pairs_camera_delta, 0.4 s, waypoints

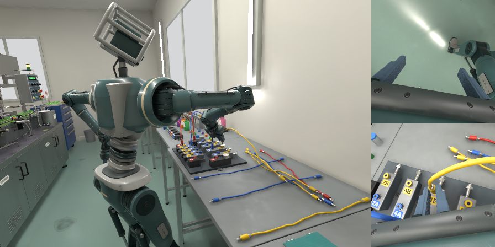R 215 93 1207, 49 60 63, 73 11 -67, 12. L -482 290 1285, 7 97 21, 73 10 -68, 110. Base. Camera 1332, -6 -97 -22

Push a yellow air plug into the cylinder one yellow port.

R: position x=+2 y=+11 z=+0 rotation rx=+0.0 ry=+0.1 rz=-0.5 grip=-12
